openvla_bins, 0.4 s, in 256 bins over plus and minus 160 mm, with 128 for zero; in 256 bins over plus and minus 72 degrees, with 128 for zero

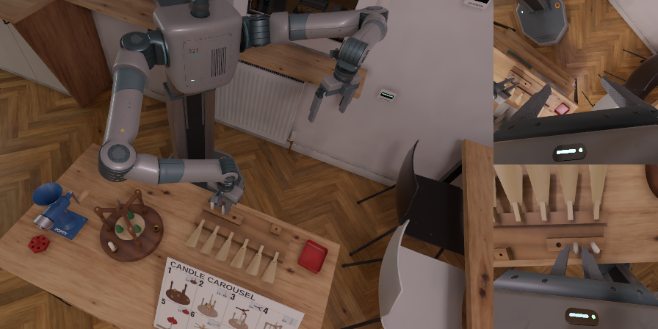R -93 171 1251, -10 59 80, -84 -49 25, 30. L 294 -187 1145, -10 59 80, 89 -30 33, 128. Base. Camera 1185, 10 -59 -80

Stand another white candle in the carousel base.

128 129 128 128 128 128 60 128 128 128 128 128 128 255 128 128 128
